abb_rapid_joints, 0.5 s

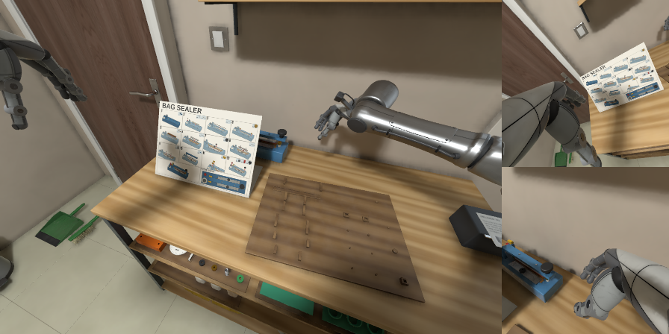R joints 70 59 -63 93 62 -51 73, 803 -215 192, 9 42 -90, 99 -15 3, 47, tips 13 19 134, 26 82 136, 7 83 135, -11 44 71. L joints 47 112 -12 130 103 -76 48, 473 399 414, 0 0 -100, -100 0 0, 104, tips 9 10 133, 25 -112 135, 6 -113 135, -11 -113 131. Torso joints 659. Base. Camera 140 6 567, 76 5 -65, 6 -100 0
T_ROB_R: MoveAbsJ [69.5,58.5,-63.4,92.9,61.8,-50.9,73.4], vmax, fine, tool0;
T_ROB_R: g_MoveTo 46.8;
T_ROB_R: Set_thumb [13.4,19.3,134.5];
T_ROB_R: Set_index [26.1,82.0,135.6];
T_ROB_R: Set_middle [6.9,82.6,135.3];
T_ROB_R: Set_ring [-10.6,43.9,71.5];
T_ROB_L: MoveAbsJ [46.8,112.3,-11.6,130.3,102.6,-75.9,48.0], vmax, fine, tool0;
T_ROB_L: g_MoveTo 103.7;
T_ROB_L: Set_thumb [8.8,10.0,133.1];
T_ROB_L: Set_index [24.9,-112.4,134.9];
T_ROB_L: Set_middle [6.5,-112.6,135.3];
T_ROB_L: Set_ring [-11.3,-113.3,131.3];
Set_torso [658.8];
Set_base [0.0,0.0,0.0];

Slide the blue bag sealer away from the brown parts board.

Stop;
